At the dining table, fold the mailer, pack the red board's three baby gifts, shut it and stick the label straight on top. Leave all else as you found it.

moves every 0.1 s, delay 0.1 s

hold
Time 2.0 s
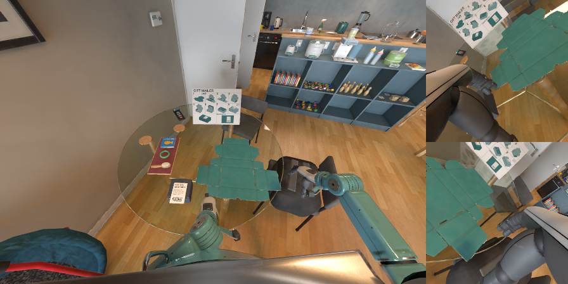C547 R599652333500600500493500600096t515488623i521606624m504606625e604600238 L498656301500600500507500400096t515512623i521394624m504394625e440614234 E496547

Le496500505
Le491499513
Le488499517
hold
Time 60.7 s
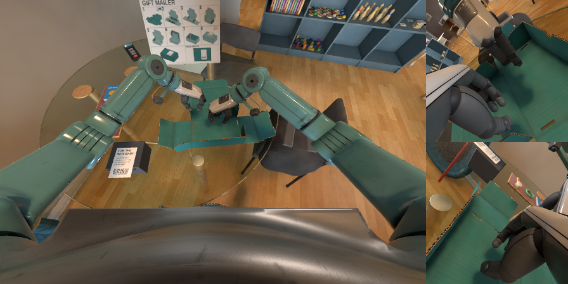C562 R507621344499600500400499505016t515525624i515569625m507543575e581580295 L482617359499600506401501484017t516470623i521438625m504437625e421580296 E500562

R500527501 L485500511503503501500t500498500i500501500m500501500
R500529500 L484500512503503501500t500493498i500504499m500502499
R500522500 L488500509502502501500t499500500i500499500m500499500
R500512500 L494500504
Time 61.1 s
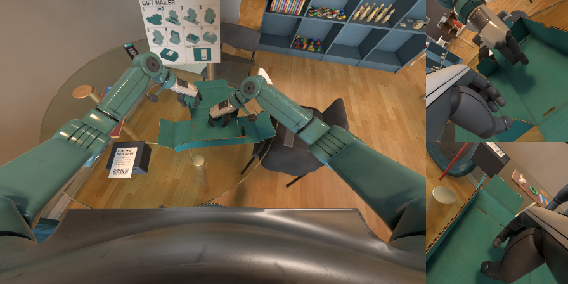C562 R507630344499600499400499505016t515525624i515569625m507543575e579583293 L476617363499600510401500487013t516467623i521439624m504438624e420578297 E500562

L498500501t500504501
hold
hold
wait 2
R501500499
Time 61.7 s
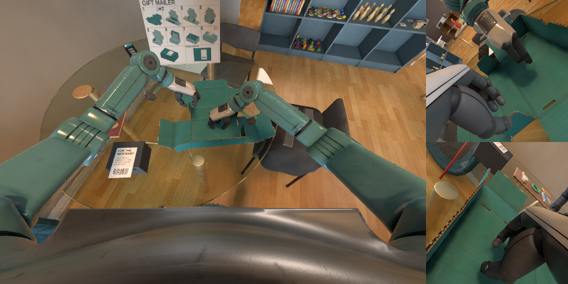C562 R507632344499600500400499505016t515525624i515569625m507543575e578583293 L475617364498599510401500487020t515471624i521436625m504435625e420578297 E500562

hold
hold
hold
R500507500 L500512500
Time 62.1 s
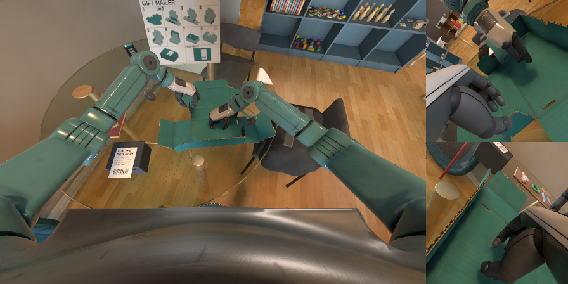C562 R508632344499600500400499505016t515525624i515569625m507543575e579583292 L475617364498599510401500487020t515471624i521436625m504435625e420578297 E500562

R500515500 L499523500
R499517500500500499500 L499525500
R499513500 L499520500
R500510500 L500512500
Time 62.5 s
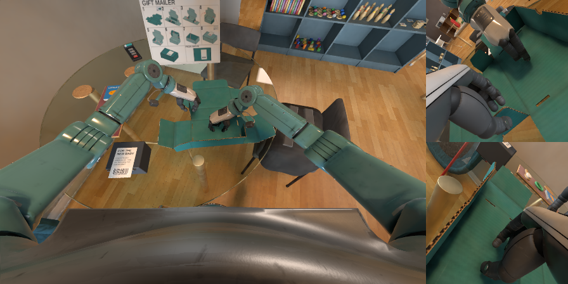C562 R507637344500600500400500505017t515524624i515569625m507543575e577585292 L475626364498599510401500487020t515471624i521436625m504435625e421580296 E500562

R501512499 Lt500498500i500502500m500503500
R501512499500500500500i500501501 Lt500496500i500504500m500505500
Lm500505500
R502512499t500506500i500498500m500500498 Lt500497500i500504500m500505500
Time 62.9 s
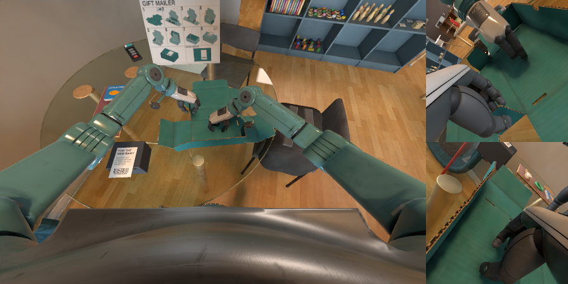C562 R507637344500600501400500505018t516523624i516567625m507543575e577585292 L475627364498599510401500487013t515467624i521439625m504440625e422581296 E500562

Rt500507499i500497499m500500497 Lt500497500i500504500m500505500
Rm500500497 Lt500497500i500504500m500505500
Rt500505500i500499500m500500497 Lt500497500i500504500m500505500
Rm500500497 Lt500497500i500504500m500505500
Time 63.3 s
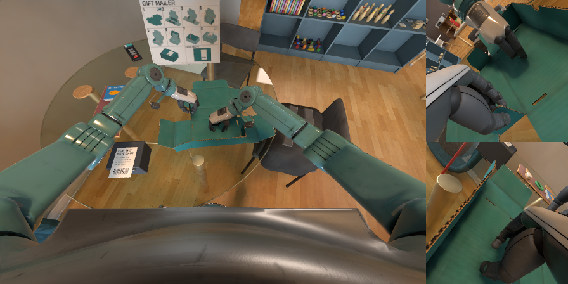C562 R507637345501600501400501505015t516524624i516565624m507543571e577585292 L475627364498599510401500487004t516464624i521444625m504446625e422581296 E500562

Rt499504500 Lt500497500i500505500
Rt499503499 Lt500501500m500501499
Rt499502500i500502501 Lt501490497i499505498m501504498
Rm500500501 Lt502480492i499511494m501507496
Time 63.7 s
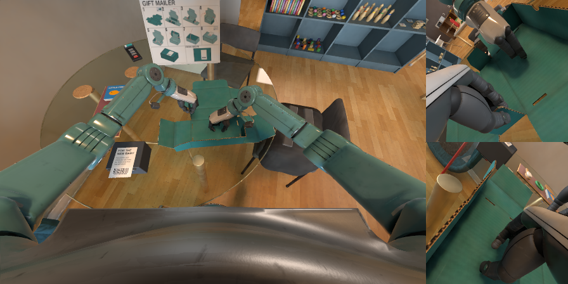C562 R507637345500600501400500505015t516524624i516565625m507543569e577585292 L475627364498599510401500487000t516463624i521448625m504448625e422581296 E500562

Rt499502500m500500502 Lt503473488i499515492m501509495
L500499498501500500500m500510495
Ri499504500m500500502 L501498495502500500500
Rt499501500 L501498492502500500500
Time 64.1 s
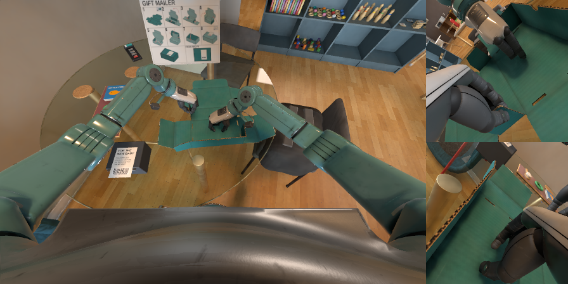C562 R507637345500600500400500505015t516524624i516565625m507543571e577585292 L475627363498599512401500487000t515461623i520449624m503448625e420581295 E500562

L501498489503500500500
Rt499502500i500502501 L502499486504500500500
Rt498504499i500499500 L502500484504500500500
Rt498506499i500497500m500500498 L503502483503500501500
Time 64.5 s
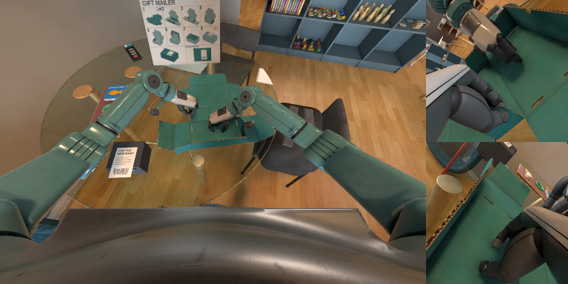C562 R507637344500600500400500505016t518524624i516566625m507543572e577585292 L475627358498598518401500487000t515461623i520449624m503449625e416585290 E500562

Ri500498500m500500497 L503505482503500501500
Rm500500497 L504508483504500500500
Rt497505500m500500497 L503511483503500500500
Rt497504500m500501498 L502515484502500501500
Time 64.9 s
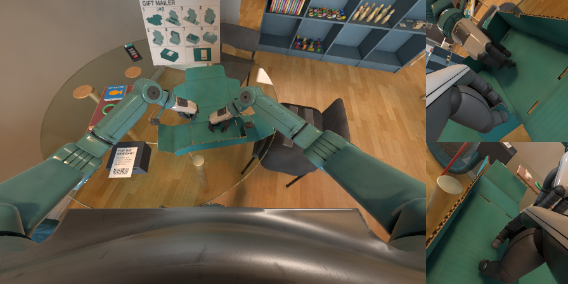C562 R507637344500600500400500505014t519525624i516565625m507543568e577585292 L476628353497597525401501487000t513460623i520448625m503449625e412588284 E500562

Rt497503500i499500500 L501517485502501501500
Rt496501500i499501500m500500501 L500518488502501501500
Rt497501500m500500502 L500519491501500501500i499517491
Rt497500500i500502500m500500503 L499518494500500501500
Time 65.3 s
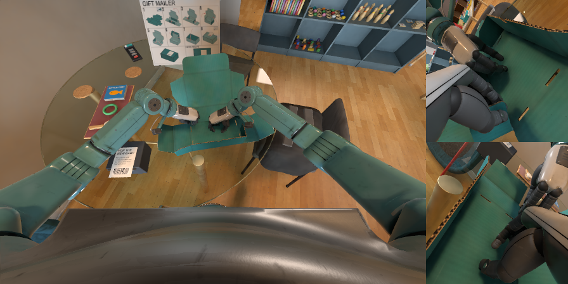C562 R507637344500600500400500505014t518526624i516566624m507544568e577585293 L477631349497595531401501487000t514460623i521447625m503449625e410591280 E500562

R502512501i500502501 L498517496500500501500
Rm499500502 L498517498
Rt497503500i500499500 L498519500
Rt497503500m500500499 L498520501
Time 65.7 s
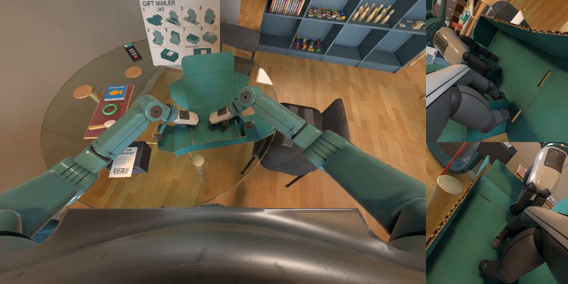C562 R507637345500600500400500505014t519526624i516565625m506544571e576585293 L477634347496595532401501487000t518460623i525447625m503450624e410592278 E500562

R502510500t497502500i500501500 L498518502
R502502500t497501500 L497514503
R502491501 Lt500476489i494516492
R501479501m500500501
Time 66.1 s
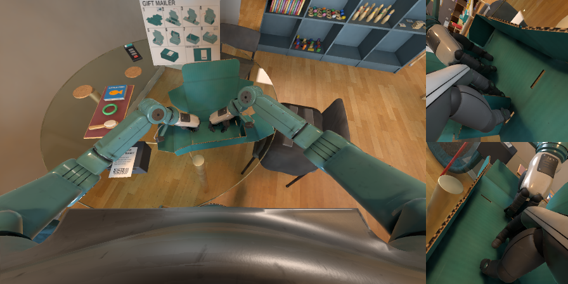C562 R507636344500600500400500505013t516527624i516566625m507544570e577585292 L478636347497595532401501487000t519460623i525447625m503451624e410593277 E500562

R502468501t499501501i499501501m500500505
R512459501t499503501i499499501
R525453502499501501500t499504500i499497500
R538459503498505503500t500505500i500495500
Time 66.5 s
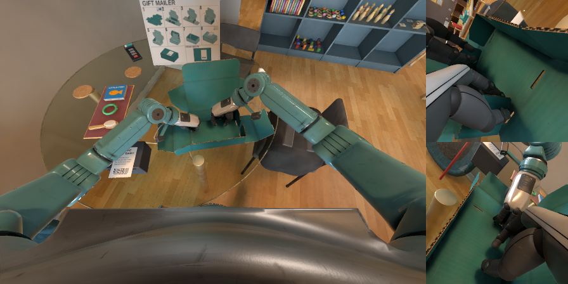C562 R513619344500600501400500505010t515530625i515566625m507544574e584580294 L478636347497595532401501487000t519460623i525447625m503451624e410593277 E500562

R547471504496509506500t500505500i500495500
R551486506494517511500t500504500i500495500
R550497508492523514500t500504500i501495500
R550503508491526516500t500504500i501495500e535504466
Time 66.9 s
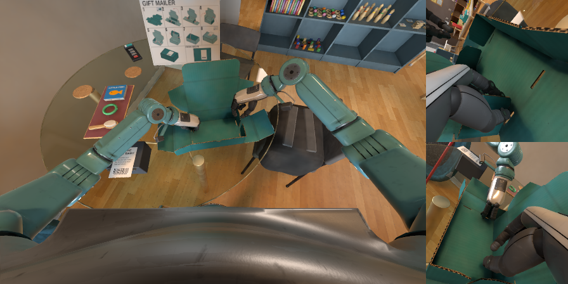C562 R532611345485599495405487528002t515535624i516560625m507544574e600579285 L477636347497595532401501487000t519460623i525447625m503451624e410593277 E500562

R549504508491527517500t500504500i501495500e532503465
R549505508492527517500t500505500i500495500
R548507508491526516500t500505500i500495500
R547512507488524517500
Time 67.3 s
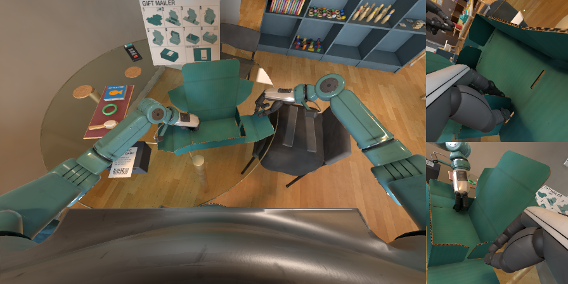C562 R552612348459591494429472564000t515540625i516554626m507544574e612580270 L477636347497595532401501487000t519460623i525447625m503451624e410593277 E500562

R544516506486521519500t500508497i501491497m500500499
R542521505485519520500t501518493i503481492m500500497
R539523504484518520500t502520492i504480491
R531521503486515516500t501511496i501489495m500500497
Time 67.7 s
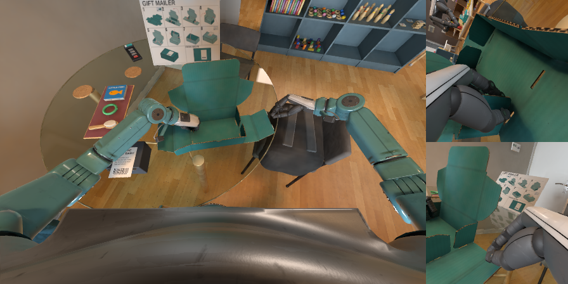C562 R570619350432573492460472587000t515543624i520551626m507544572e612584263 L477636347497595532401501487000t519460623i525447625m503451624e410593277 E500562

R521515502490510512500t500502499i498497499m500500497
R511509502495505506500t501502499i500497499m500500497
Rt501502499i500497499m500500497
hold
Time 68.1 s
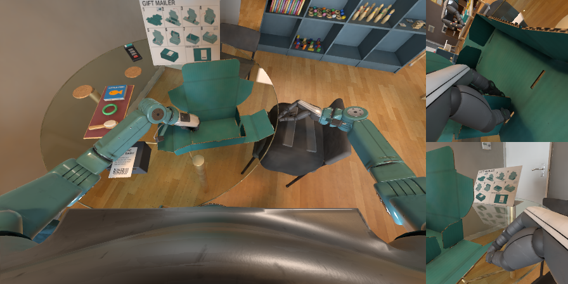C562 R575622350424564493471476593000t514541624i517552626m507544568e611586263 L477636347497595532401501487000t519460623i525447625m503451624e410593277 E500562

hold
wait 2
R499501502m500500501
hold
hold
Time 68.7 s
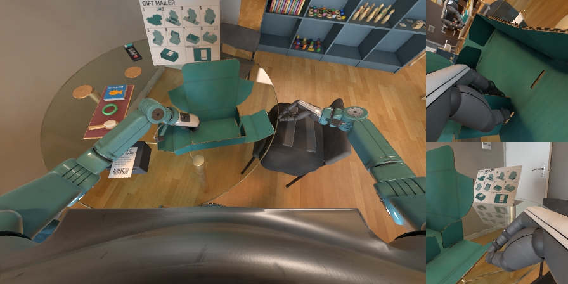C562 R575622350424565493471476593000t514541624i517552626m507544568e611586264 L477636347497595532401501487000t519460623i525447625m503451624e410593277 E500562

R500501502
hold
R499503502
R497511506499498501500t501502498
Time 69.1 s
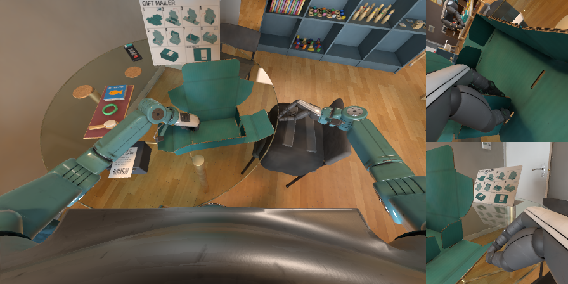C562 R575623350424565493471476593000t514541624i517552626m507544568e610586264 L477636347497595532401501487000t519460623i525447625m503451624e410593277 E500562

R494520510498495501500
R492528509497497502500
R489533504496500502500t500503499
R480526498
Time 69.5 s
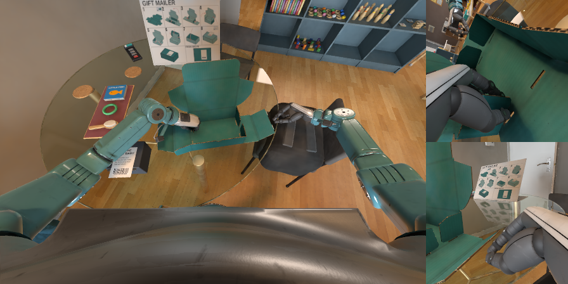C562 R572633353422562488469479592000t515540623i517552625m507544568e602587273 L478636347497595532401501487000t519460623i525447625m503451624e410593277 E500562

R470515496499501500500
R470507496
R475503497
R480502497500499500500e500504493
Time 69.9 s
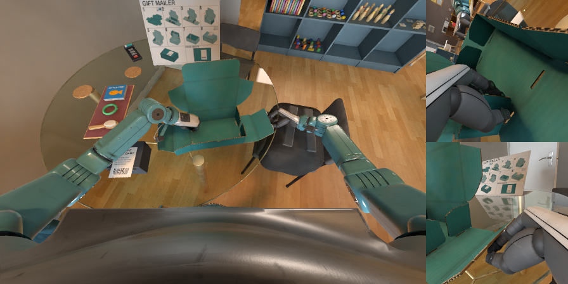C562 R561637351422562488469479593000t514540623i517552625m507544568e600591270 L477636347497595532401501487000t519460623i525447625m503451624e410593277 E500562

R482501497501499500500e500503495
R484501497503498500500t500501500i500500499m500500501e497503496
R483501497505497501500t501497500i500505500m500500504e494505498
R487497497512492502500t500492501i499510501m500500506
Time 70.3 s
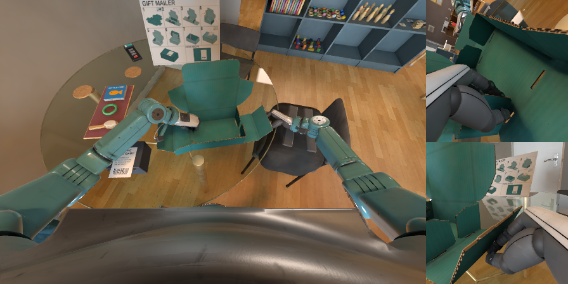C562 R553638350422562488467475591000t514539623i517552625m507544570e598593267 L477637347497595532401501487000t518460623i525447625m503451624e410593277 E500562

R491493497520488503500t500494500i499508501
R493490498523488503500t500493500i498511501
R492489498523489503500t500497500
R491489498522489502500t500495500i498510500
